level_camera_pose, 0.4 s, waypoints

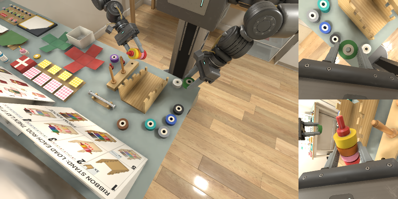R -42 483 566, 51 55 -66, -74 67 0, 48. L 180 468 385, -43 90 -1, -3 0 100, 47. Camera 1437, 3 84 53, 100 -3 0
R490621391551555434426567500048 L545617346457590499497500600047

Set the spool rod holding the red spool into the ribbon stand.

R495621384537575445455566560038 L543614343456589492484500599038
